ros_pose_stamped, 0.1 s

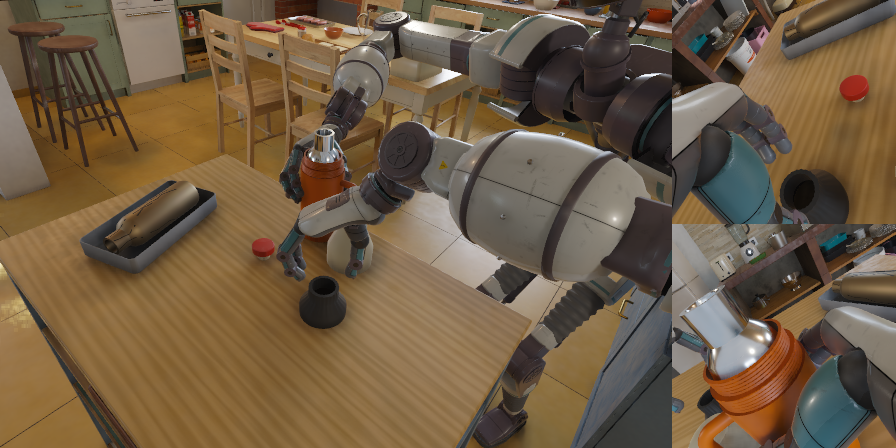R 612 -187 114, 10 86 -50, 99 -12 0, 84, tips 22 7 153, 30 110 155, 6 113 154. L 700 35 106, 0 1 -100, -91 41 0, 65, tips 21 -16 153, 34 -101 155, 9 -101 154. Base. Camera 922 501 581, -36 -72 -60, -91 41 5
right_pose: {position: {x: 0.6116, y: -0.1873, z: 0.1140}, orientation: {x: -0.647, y: -0.575, z: -0.376, w: 0.332}}
right_gripper: {position: 0.0838}
right_thumb: {thumb_x: 0.0218, thumb_y: 0.0074, thumb_z: 0.1533}
right_index: {index_x: 0.0295, index_y: 0.1104, index_z: 0.1546}
right_middle: {middle_x: 0.0057, middle_y: 0.1128, middle_z: 0.1544}
left_pose: {position: {x: 0.7000, y: 0.0354, z: 0.1055}, orientation: {x: -0.541, y: 0.841, z: 0.004, w: 0.003}}
left_gripper: {position: 0.0652}
left_thumb: {thumb_x: 0.0209, thumb_y: -0.0156, thumb_z: 0.1531}
left_index: {index_x: 0.0337, index_y: -0.1012, index_z: 0.1545}
left_middle: {middle_x: 0.0091, middle_y: -0.1011, middle_z: 0.1542}
base: {forward: 0.0000, left: 0.0000, turn_left: 0.000}

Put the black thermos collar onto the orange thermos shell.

right_pose: {position: {x: 0.6117, y: -0.1874, z: 0.1140}, orientation: {x: -0.647, y: -0.574, z: -0.376, w: 0.332}}
right_gripper: {position: 0.0691}
right_thumb: {thumb_x: 0.0247, thumb_y: 0.0464, thumb_z: 0.1482}
right_index: {index_x: 0.0297, index_y: 0.0848, index_z: 0.1536}
right_middle: {middle_x: 0.0059, middle_y: 0.0972, middle_z: 0.1532}
left_pose: {position: {x: 0.7000, y: 0.0354, z: 0.0825}, orientation: {x: -0.541, y: 0.841, z: 0.004, w: 0.003}}
left_thumb: {thumb_x: 0.0210, thumb_y: -0.0152, thumb_z: 0.1532}
left_index: {index_x: 0.0337, index_y: -0.1014, index_z: 0.1546}
left_middle: {middle_x: 0.0091, middle_y: -0.1012, middle_z: 0.1542}
base: {forward: -0.0001, left: 0.0001, turn_left: 0.000}
